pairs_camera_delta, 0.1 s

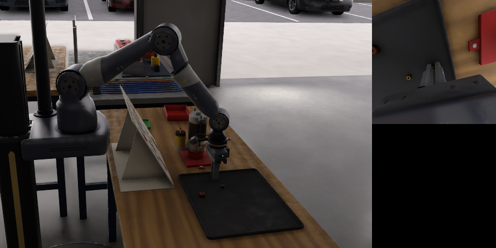R 107 191 1615, -5 93 37, -23 -37 90, 9. Base. Camera 783, 4 -93 -36

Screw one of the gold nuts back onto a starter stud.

position x=+1 y=-21 z=-7 rotation rx=+0.3 ry=-7.2 rz=-2.8 grip=-9 | base forward=+0 left=+0 turn_left=+0.0
